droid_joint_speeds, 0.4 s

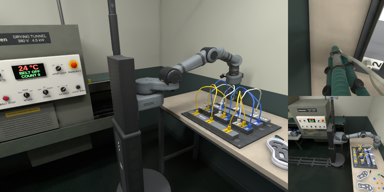R joints 50 -46 63 50 -8 60 14, 745 -121 931, 28 10 -95, -58 -77 -25, 16. Torso joints 792. Base. Camera -355 -874 1385, 39 86 -34, 90 -43 -5

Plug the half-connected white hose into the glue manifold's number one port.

[-0.65, 0.66, -0.15, -0.13, -1.21, 1.00, -0.75, 1.00, 0.000, 0.000, 0.000, 0.000]
